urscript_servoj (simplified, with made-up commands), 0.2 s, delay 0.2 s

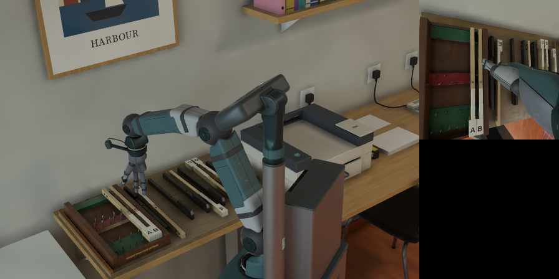R joints 11 20 90 69 57, 551 -60 141, -22 56 -80, 30 -74 -60, 29, tips 68 88 86, 32 128 110, 5 138 117. Torso joints 476. Base. Camera -565 1291 1233, 46 -76 -47, -87 -49 -5
servoj([0.1948, 0.3557, 1.5729, 1.2101, 0.9946])
rq_move(177)
set_thumb([0.068, 0.088, 0.086])
set_index([0.032, 0.128, 0.110])
set_middle([0.005, 0.138, 0.117])
set_torso([0.476])
set_base([0.000, 0.000, 0.0000])

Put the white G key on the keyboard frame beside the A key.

servoj([0.2734, 0.3489, 1.5910, 1.1997, 1.4142])
rq_move(170)
set_thumb([0.069, 0.088, 0.086])
set_index([0.032, 0.130, 0.109])
set_middle([0.005, 0.139, 0.116])
set_base([0.000, 0.000, 0.0001])
